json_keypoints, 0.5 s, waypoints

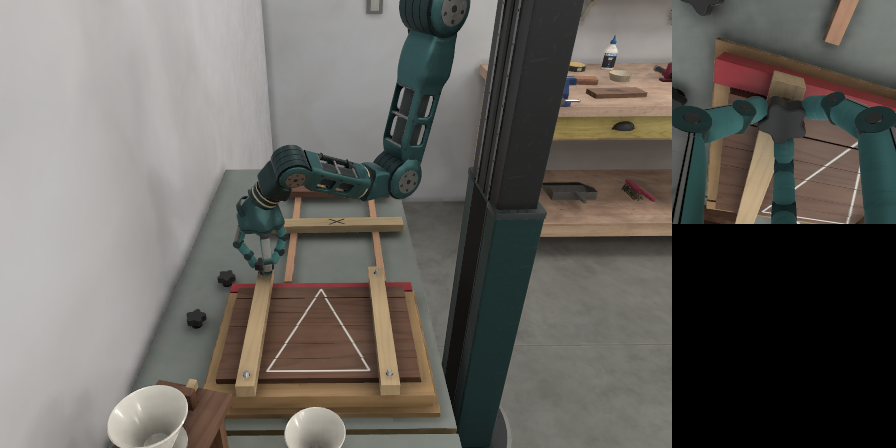R 426 144 108, 0 1 -100, -97 26 0, 32, tips 0 -24 152, 21 12 152, -21 12 152. Base. Camera 293 1032 739, -2 -86 -52, -100 3 -1
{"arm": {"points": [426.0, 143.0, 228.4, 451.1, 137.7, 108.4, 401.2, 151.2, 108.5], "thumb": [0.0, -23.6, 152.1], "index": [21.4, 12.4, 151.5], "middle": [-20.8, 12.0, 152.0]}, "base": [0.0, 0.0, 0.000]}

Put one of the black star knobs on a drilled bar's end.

{"arm": {"points": [425.5, 143.5, 231.3, 439.1, 130.7, 111.3, 413.6, 157.1, 111.2], "thumb": [0.0, -8.4, 145.4], "index": [6.5, 0.4, 143.5], "middle": [-4.8, -1.0, 142.1]}, "base": [-0.2, 0.0, 0.000]}
